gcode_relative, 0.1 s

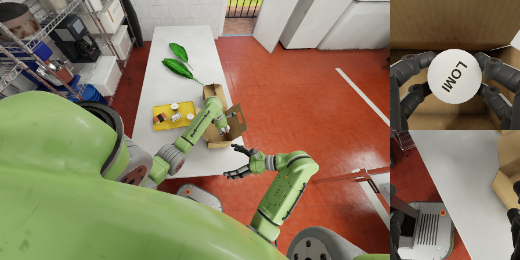R 322 -55 229, -10 77 -64, 99 7 -7, 126, tips 18 -74 147, 18 74 147, -18 74 147, -18 -74 147. L 537 34 127, 20 -35 -91, -87 -49 0, 39, tips 18 27 146, 18 -28 146, -18 -27 146, -18 27 146. Base. Camera 92 28 833, 44 21 -87, 43 -90 0

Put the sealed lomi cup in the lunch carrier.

T2 G91 G1 X0.5 Y-0.1 Z-16.4 A0.0 B0.0 C0.0 S24.5
